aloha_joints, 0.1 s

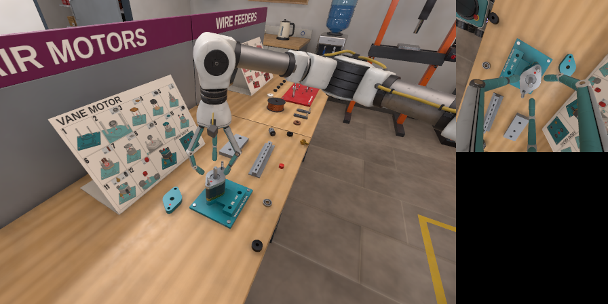R joints 94 36 -79 71 -94 101 -139, 644 -179 977, 0 -1 -100, 100 -10 1, 62, tips 0 -38 199, 32 18 199, -33 19 199. Torso joints 311. Base. Camera 442 228 1377, 29 -74 -61, -92 -40 4
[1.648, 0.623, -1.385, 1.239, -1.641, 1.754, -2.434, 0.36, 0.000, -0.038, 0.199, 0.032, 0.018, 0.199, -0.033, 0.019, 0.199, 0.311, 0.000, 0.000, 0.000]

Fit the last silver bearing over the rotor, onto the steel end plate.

[1.666, 0.704, -1.366, 1.384, -1.606, 1.797, -2.365, 0.26, 0.000, -0.030, 0.199, 0.026, 0.015, 0.199, -0.027, 0.015, 0.199, 0.311, 0.000, 0.000, 0.000]
